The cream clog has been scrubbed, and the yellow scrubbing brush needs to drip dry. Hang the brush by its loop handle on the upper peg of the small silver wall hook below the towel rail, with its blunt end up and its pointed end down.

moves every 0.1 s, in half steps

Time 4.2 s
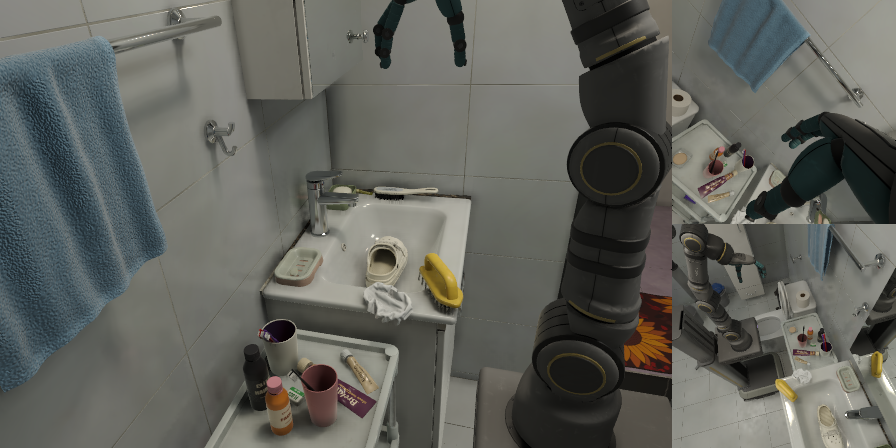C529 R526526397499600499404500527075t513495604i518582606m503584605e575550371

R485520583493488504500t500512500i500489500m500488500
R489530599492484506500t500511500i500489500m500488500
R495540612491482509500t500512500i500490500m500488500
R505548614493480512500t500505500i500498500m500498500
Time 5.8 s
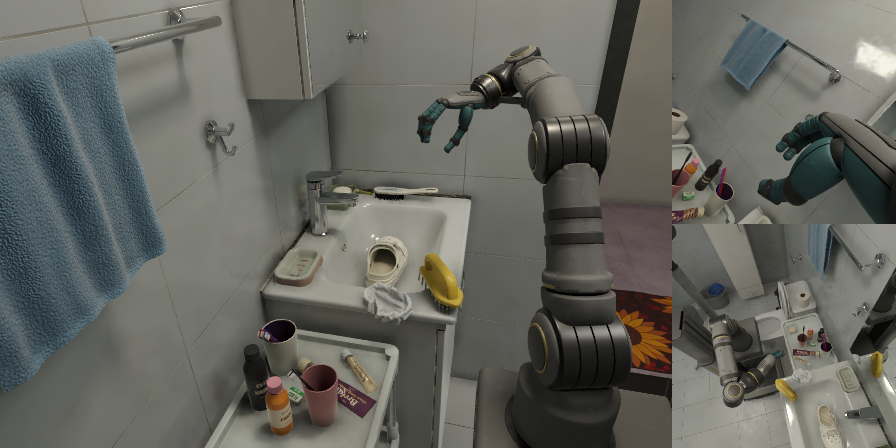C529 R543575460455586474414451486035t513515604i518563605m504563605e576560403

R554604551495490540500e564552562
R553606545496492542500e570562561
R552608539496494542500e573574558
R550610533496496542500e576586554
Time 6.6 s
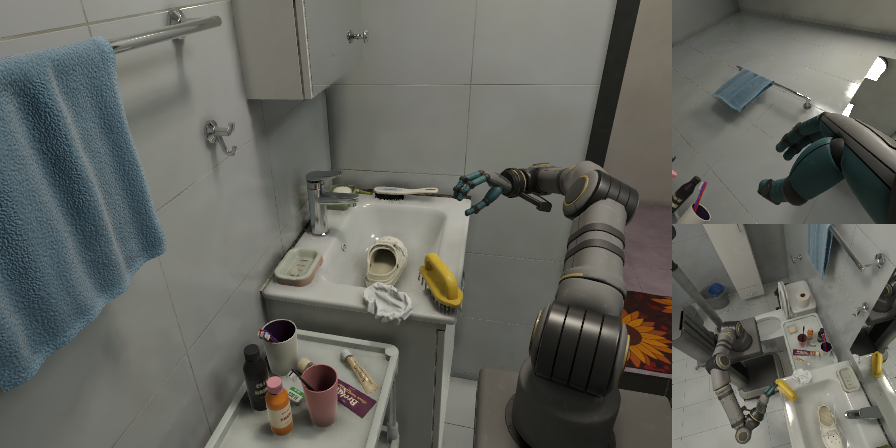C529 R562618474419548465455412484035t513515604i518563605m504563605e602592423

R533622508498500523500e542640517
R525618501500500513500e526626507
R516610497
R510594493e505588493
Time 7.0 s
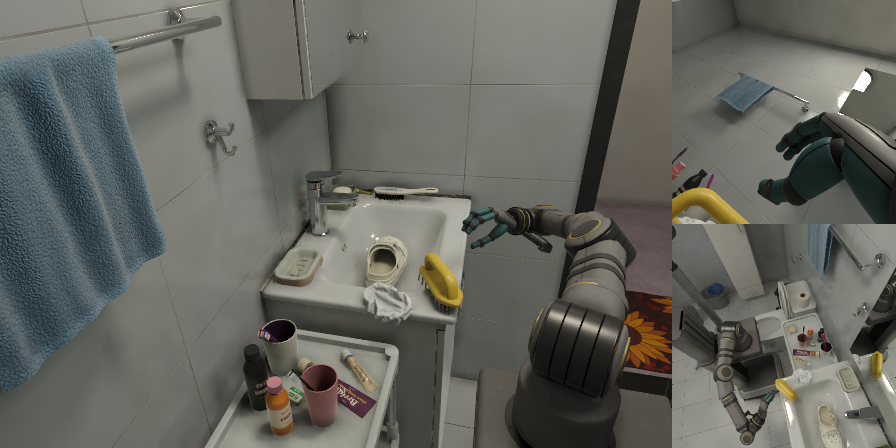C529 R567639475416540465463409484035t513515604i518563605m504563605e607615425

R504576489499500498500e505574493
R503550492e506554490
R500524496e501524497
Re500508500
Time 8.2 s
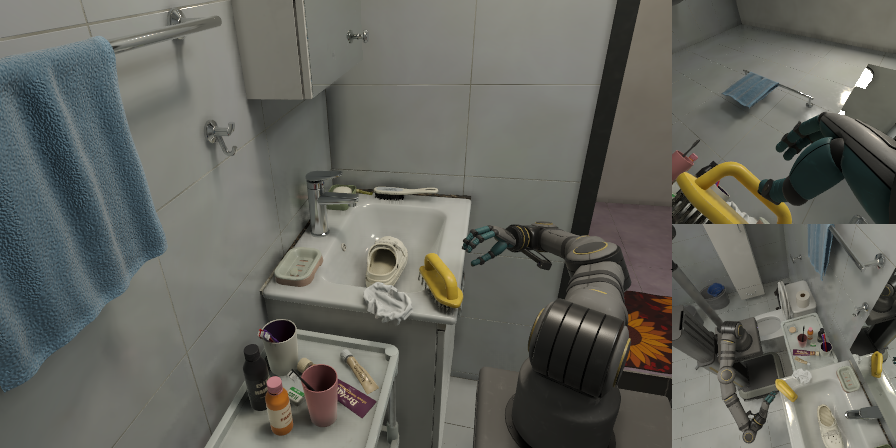C529 R567647473416541465462409484035t513515604i518563605m504563605e608626424

hold
hold
R483504493
R467510487
R453516481
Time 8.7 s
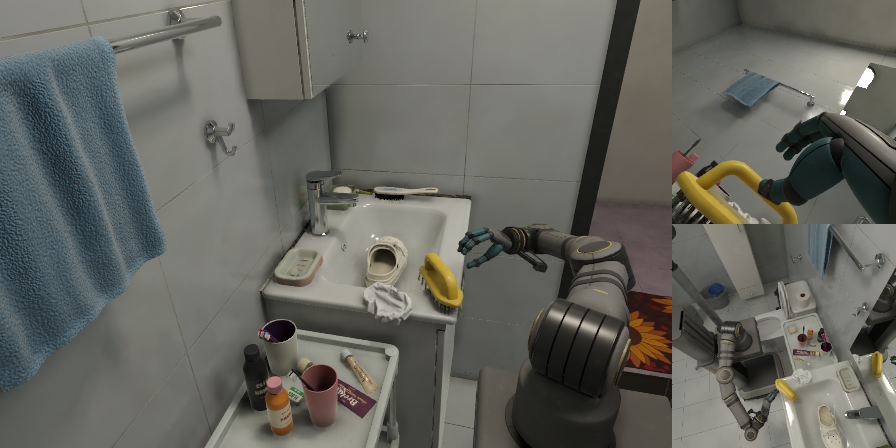C529 R563648472416541465462409484035t513515604i518563605m504563605e609625423

R447520479500502500500
R447522479
R453522481
R462518485
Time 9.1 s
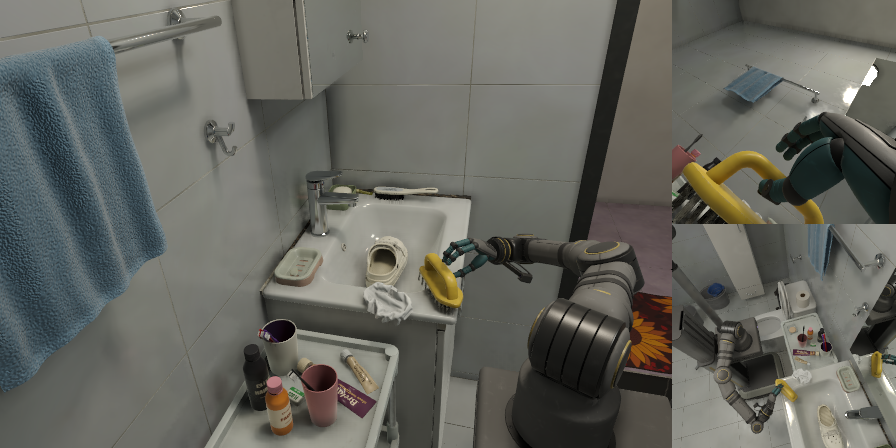C529 R554652468415540465463409485035t513515604i518563605m504563605e612624421

R471512487
R483506493
hold
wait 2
Rt500505500i500495500m500495500
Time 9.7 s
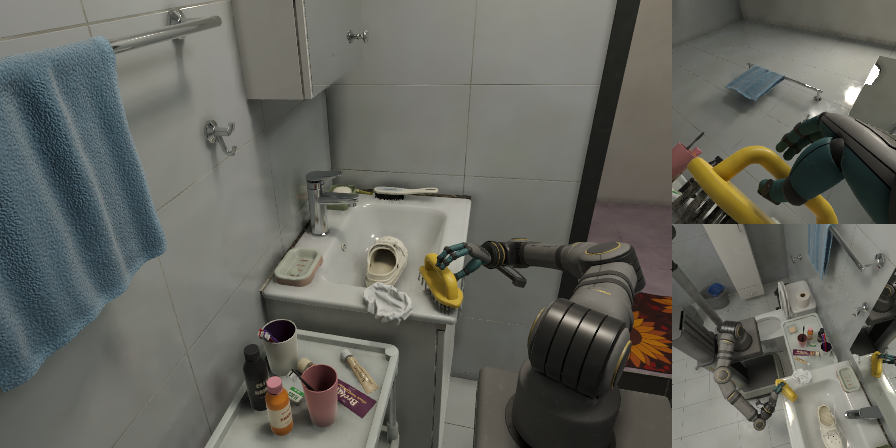C529 R552654467415541465462409485035t513515604i518563605m504563605e612625421

hold
Ri500495500m500495500
Rt500504500i500495500m500495500
Ri500495500m500495500
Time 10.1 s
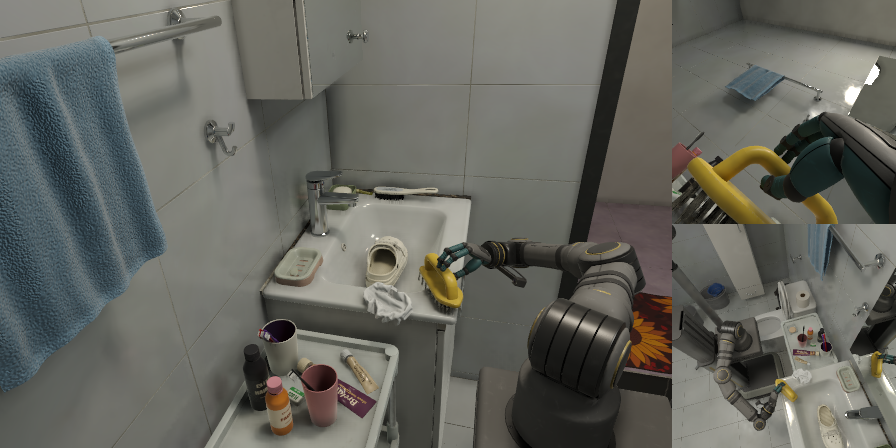C529 R552654467415541465462409485024t513520604i518557605m504557605e612625421

Rt500504500i500495500m500495500
Rt500504500i500495500m500494500
Rt500504500i500495500m500494500
Rt500499500i500499500m500499500
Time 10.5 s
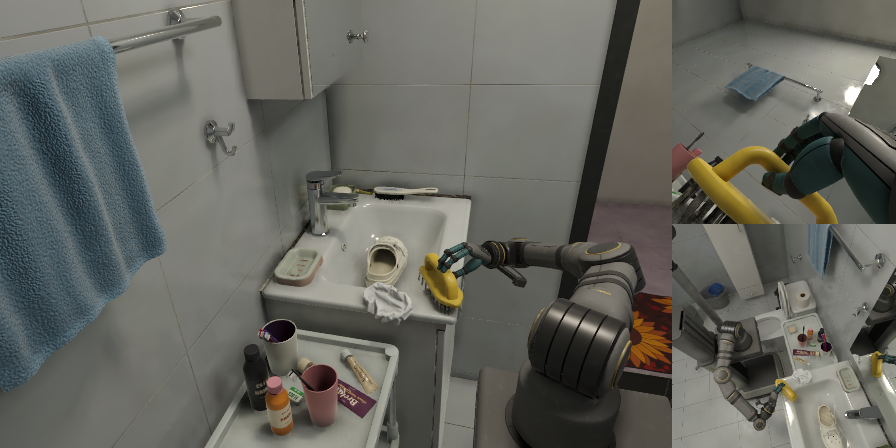C529 R552653467415541465462409485016t513523605i518552606m503552606e612625421

Rt500506498i500495498m500498498
Rt501513496i499492497m500495497
Rt501518495i499489496m500493497
R496492502503500501500t501516495
R495480503507502501500t501516495i500489496
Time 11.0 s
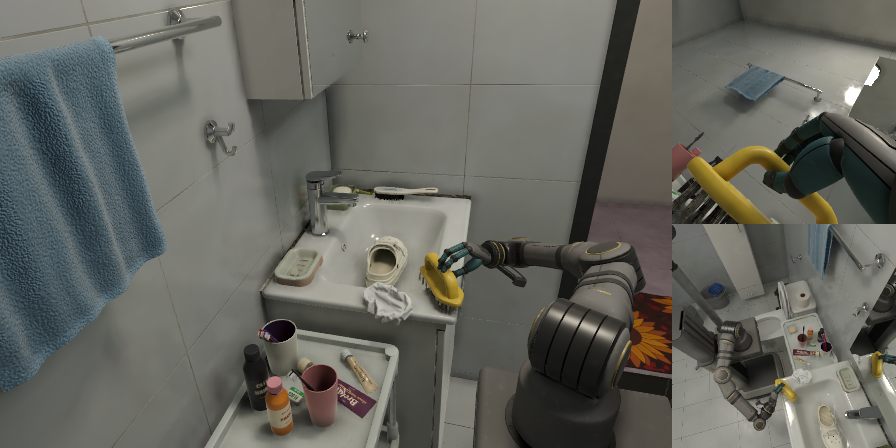C529 R552653467415541465463409484013t513525604i517551605m503551605e612625421

R488458503514504502500
R483438502522504505500i500489496
R471420501529506506500
R458406496536506505500
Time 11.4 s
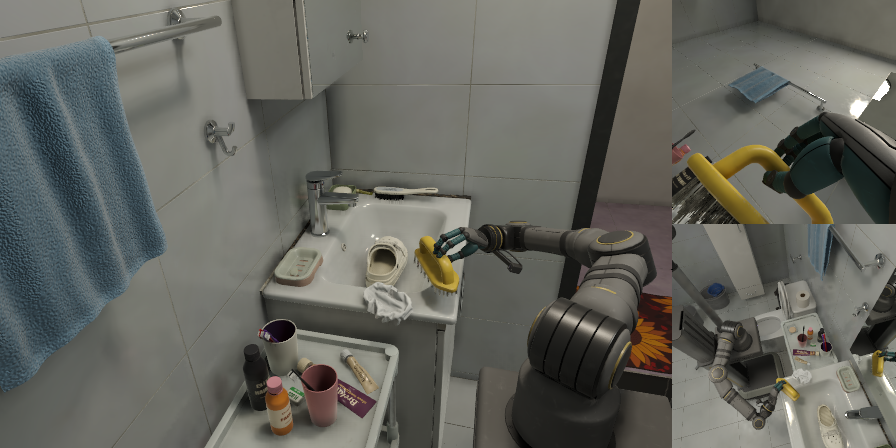C529 R548641468413543475464411472013t513525604i518551605m503551605e615618420

R439400490539506503500
R422406482542504499500
R408416476541504498500
R397428472542504495500
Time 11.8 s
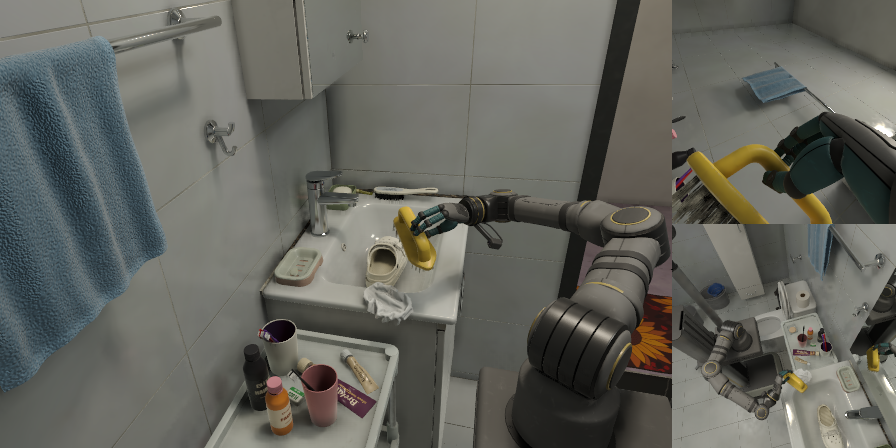C529 R534625465413548489463421451013t513525604i518551605m503551605e616606418

R392436471542504495500
R388444472543504497500
R387446475543504497500
R388446477544506499500
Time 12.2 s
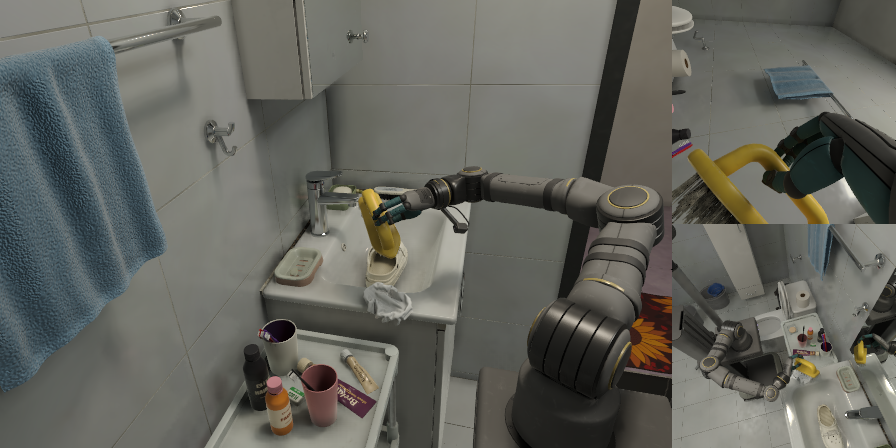C529 R514615461414552505459439432013t514525604i518551605m503550605e613597418

R390442480543508501500
R394440483542510504500
R397434486541510507500
R401428489540512509500
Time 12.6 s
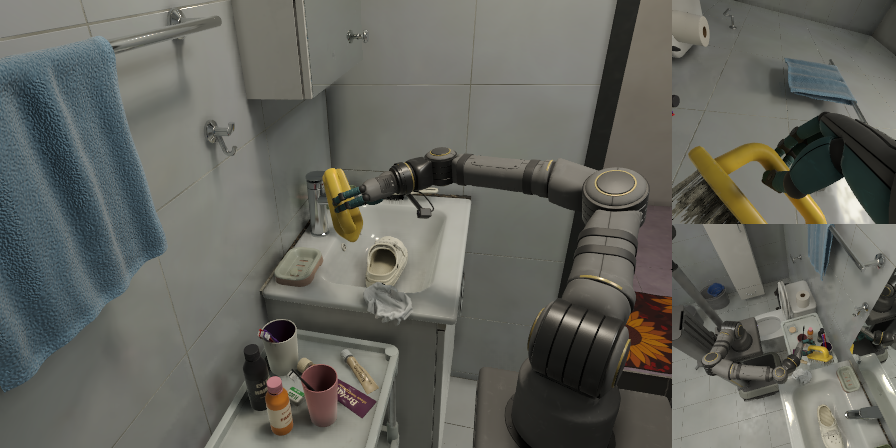C529 R494603458414546523456458421013t514525604i518551605m503550605e606590420

R403422489541514511500
R405418489540516514500
R409416487538516515500
R411416486538516515500t499517494
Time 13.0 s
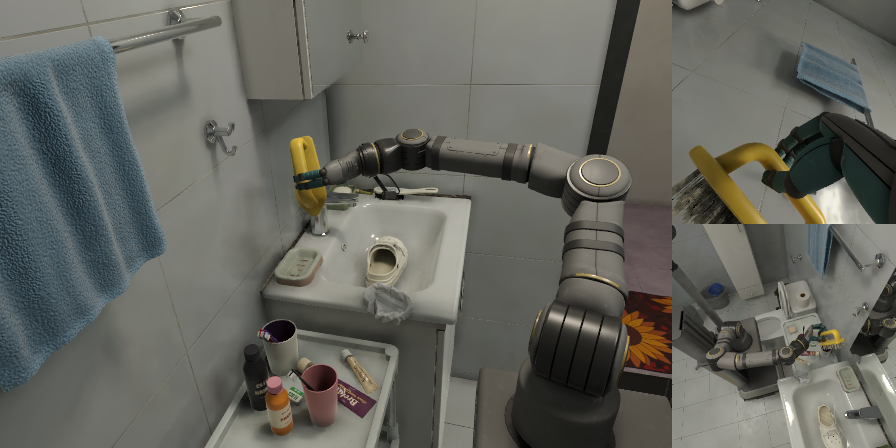C529 R477588456414531540451474416013t514525604i518551605m503550605e598585421

R416424483537516511500
R423434480535514507500
R437448480531512505500
R451462482526508503500
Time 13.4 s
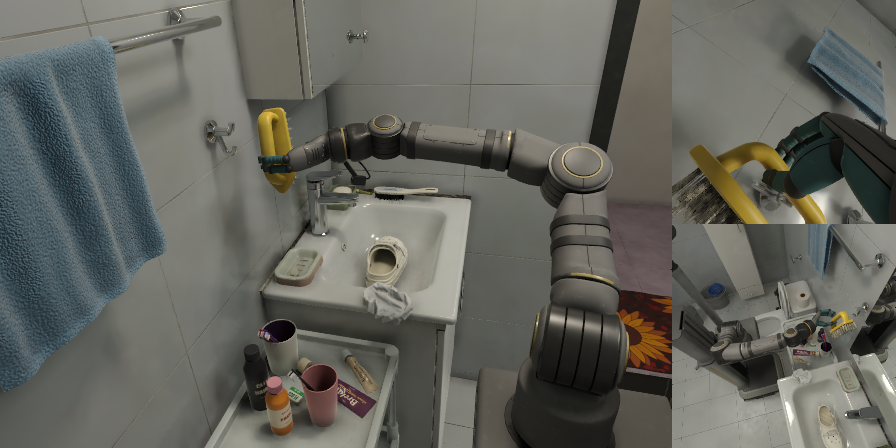C529 R464576453417518552445490417013t514525604i518551605m503550605e589579421

R468476489516506501500
Rt498516495i499488496
R495496498
R500498500502500499500
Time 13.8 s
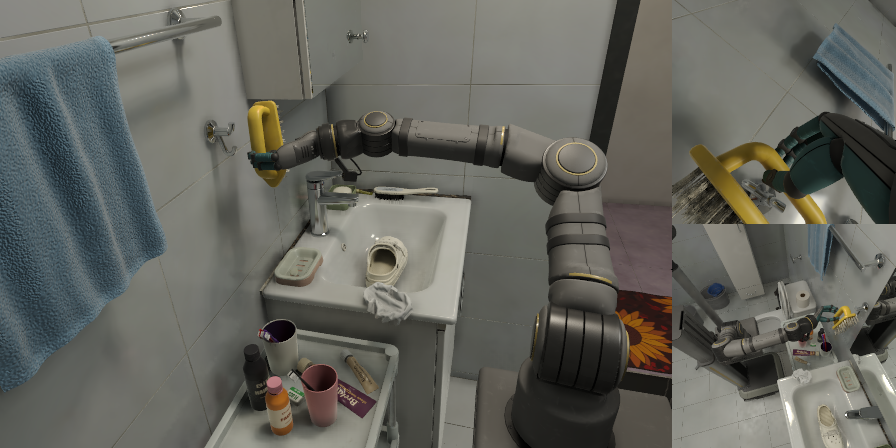C529 R461574452418515555444494417013t514525604i518551605m503550605e586576420

hold
R500500500
R493498499503500501500
R480496501504502500500
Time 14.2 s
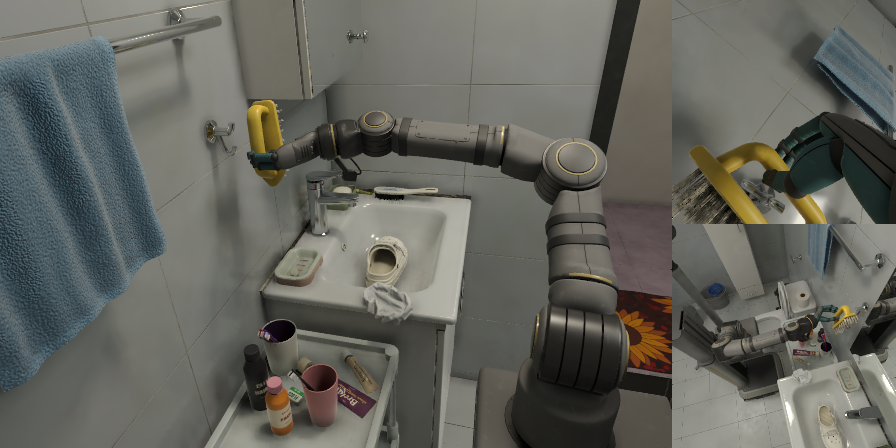C529 R461574452418514555444495417013t514525604i518551605m503550605e586576420

R470492502506502499500
R463490502506502499500
R460494504506500499500
R457498508504500500500t497516494m501496498
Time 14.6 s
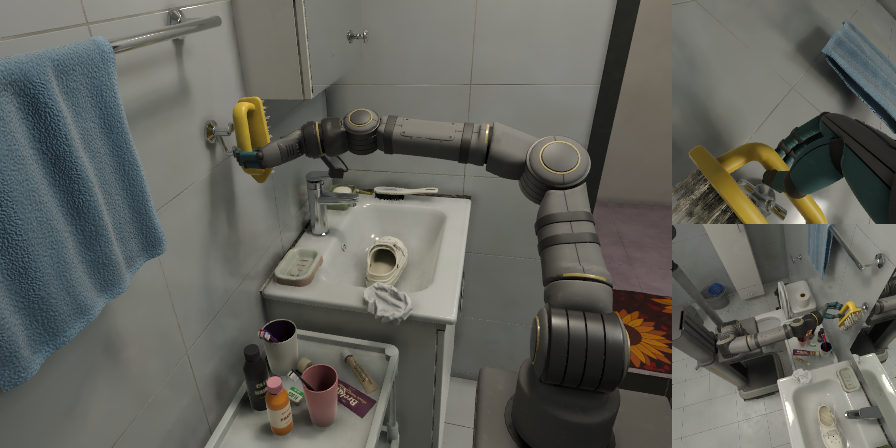C529 R455573453418513556443498418013t514525604i518551605m503550605e580575420

R454500511
R457502512e454502502
R459502511496502502500
R463502511495502503500
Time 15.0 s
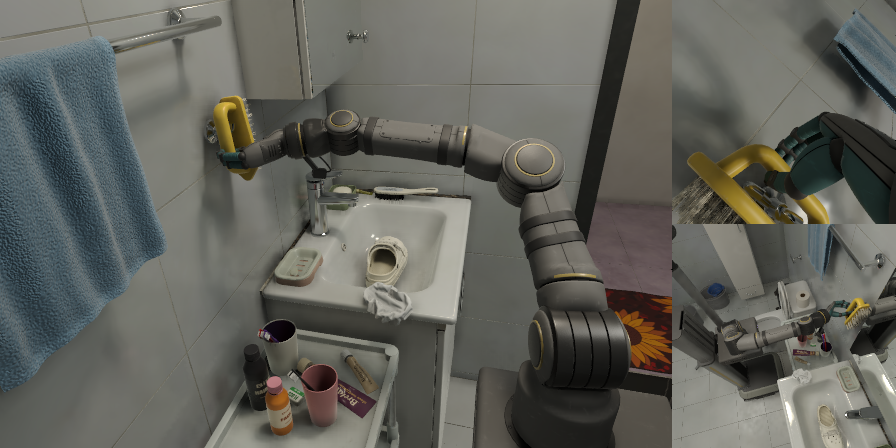C529 R446573455418513556443498418013t512526604i518551605m504551605e571576421

R470506506493502504500
R479512502490500507500
R486516494488500508500
R491518491488500508500
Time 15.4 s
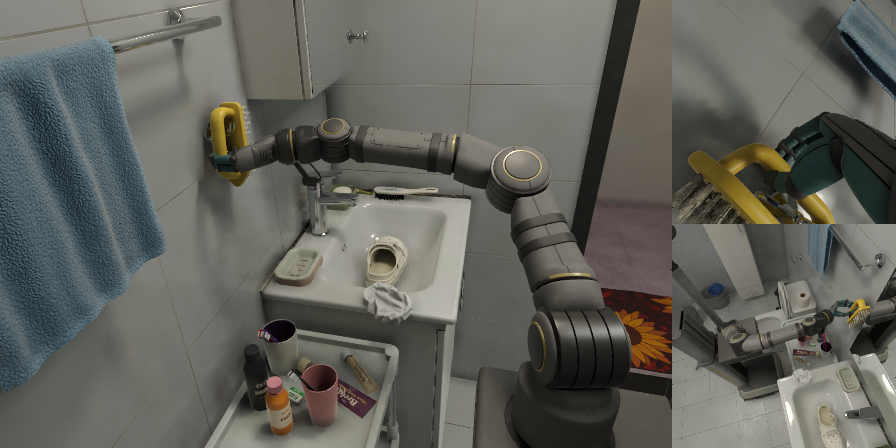C529 R442576455418513556443490419012t512526604i518552606m504551605e568579423

R493516490490500507500t499514495
R496514491491500504500
R496508493495500503500
R497504495
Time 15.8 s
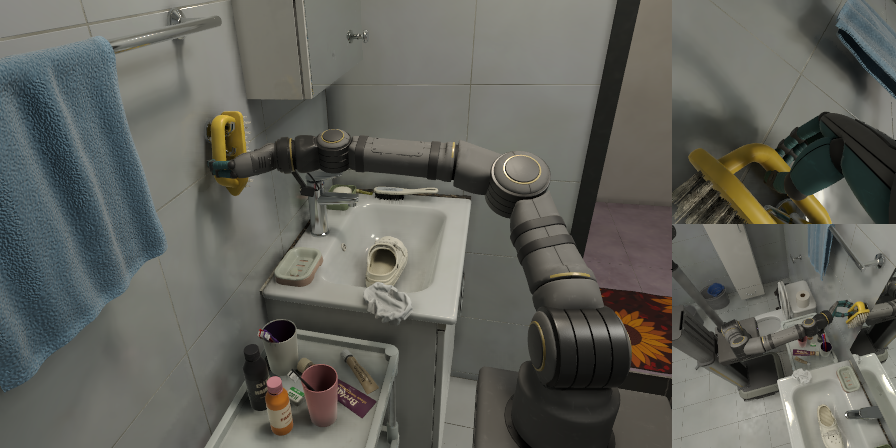C529 R442578454418513556443484419013t513525604i518551605m504551605e568583425

hold
hold
R501500497t500508498i500494498m500498499
R503500496t500501500i500501500m500501500
R505500496t500499500
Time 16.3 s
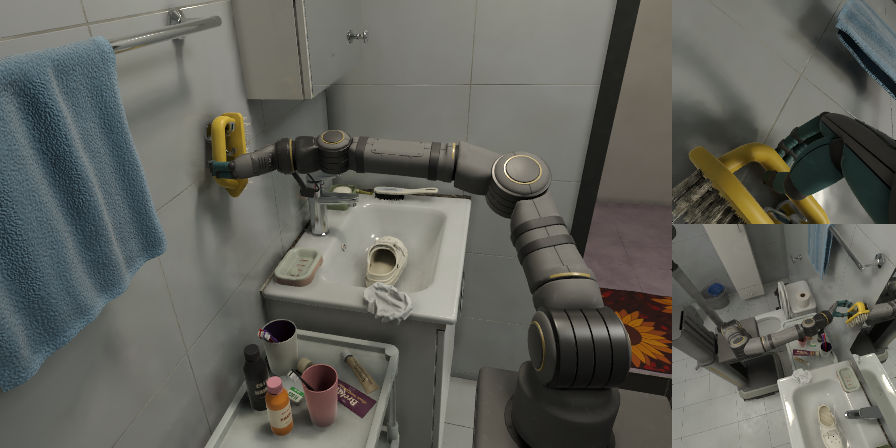C529 R442578454418513555443484419014t514525604i518552606m504551605e569583425

R505498497500500500500t499499500i500501500m500502500
R510498497t499498500i500501500m500502500
R517498494t499497500i500502500m500503500
R531498487t499491500i500510499m500510500
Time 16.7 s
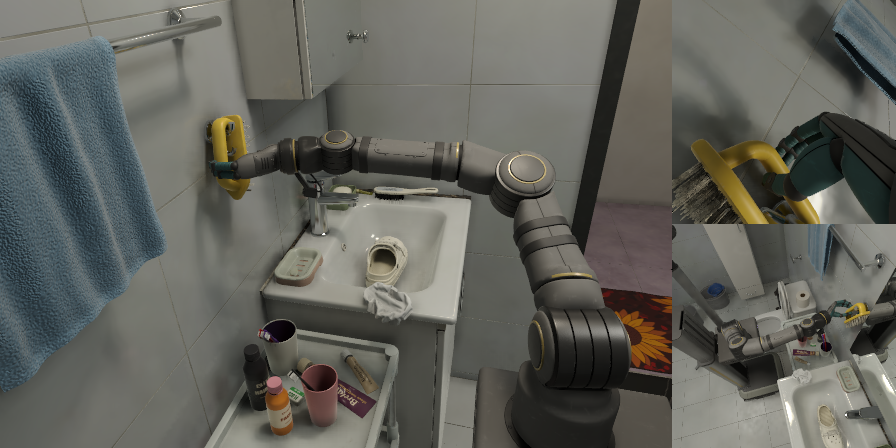C529 R443578453418513555443484419018t513523604i518554606m504553605e571583425

R548498481t500486500i500515499m500515500
R565496473t500483500i500518499m500518500
R578496468t500488500i500512500
R585496465t500494500
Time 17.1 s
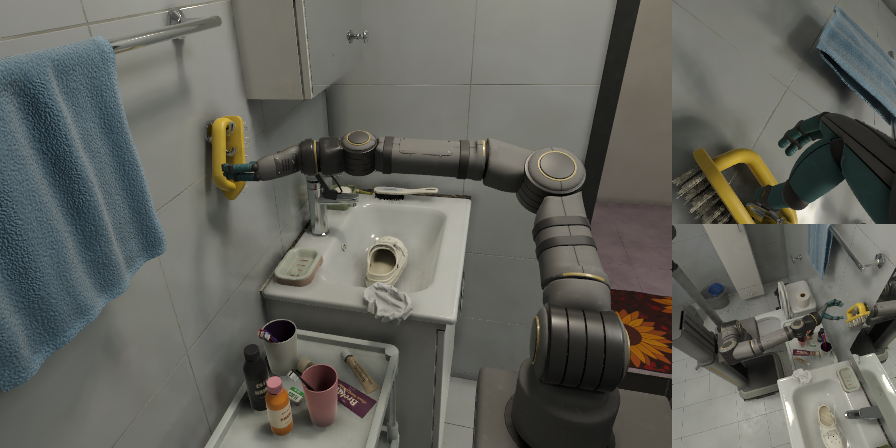C529 R453578449418513556443484420050t513508604i518571605m504570605e583581424

R583496466
R568496471
R548496481
R526498489
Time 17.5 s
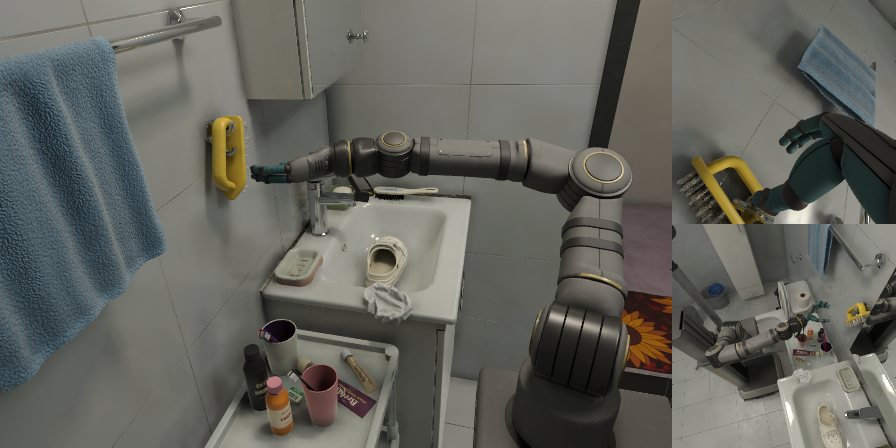C529 R467577443418513556443484420057t513504604i518574605m504574605e597581420

hold
hold
hold
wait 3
R499502503
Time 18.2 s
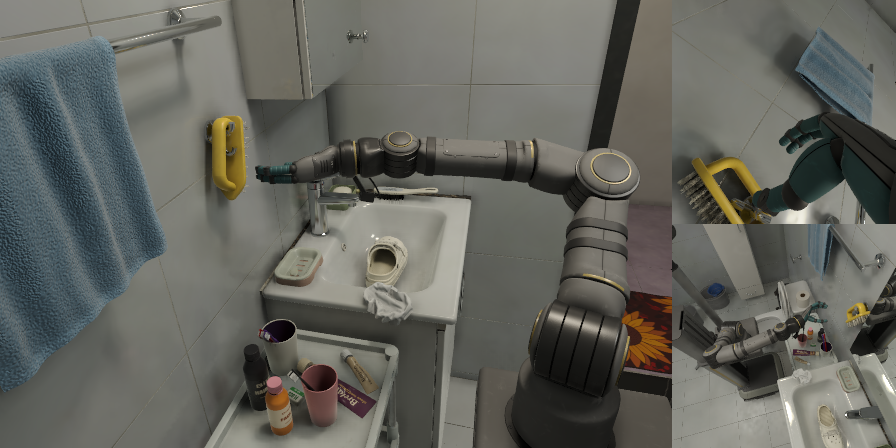C529 R469577442418513555443484419057t513504604i518574605m504574605e598581419

hold
hold
hold
hold
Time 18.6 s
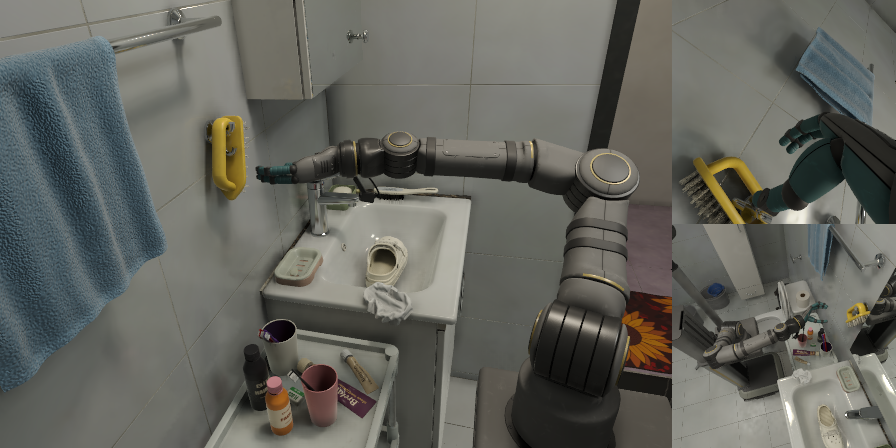C529 R469577443418513555443484419057t513504604i518574605m504574605e598581419

hold
hold
hold
hold
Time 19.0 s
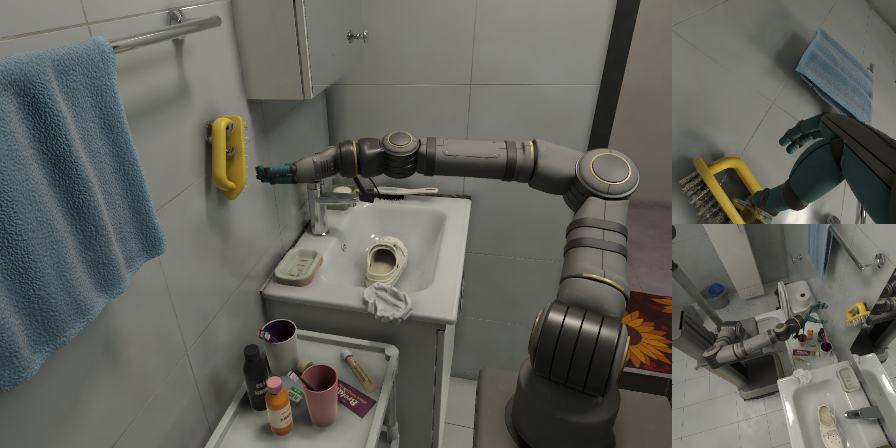C529 R469577443418513555443484419057t513504604i518574605m504574605e598581419

done
